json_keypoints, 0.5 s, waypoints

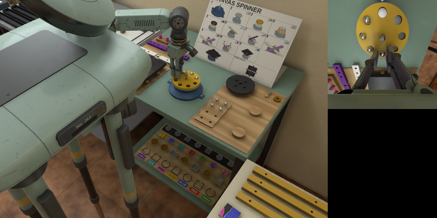R 595 11 73, 0 0 -100, -100 1 0, 20. Base. Camera -212 -548 836, 55 44 -71, 61 -79 -1
{"arm": {"points": [595.3, 11.1, 192.5, 615.3, 11.0, 72.5, 575.0, 11.3, 72.5]}, "base": [0.0, 0.0, 0.000]}

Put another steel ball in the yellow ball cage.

{"arm": {"points": [592.7, -2.8, 231.6, 612.9, -3.1, 111.7, 572.6, -2.8, 111.6]}, "base": [-0.1, 0.1, 0.000]}
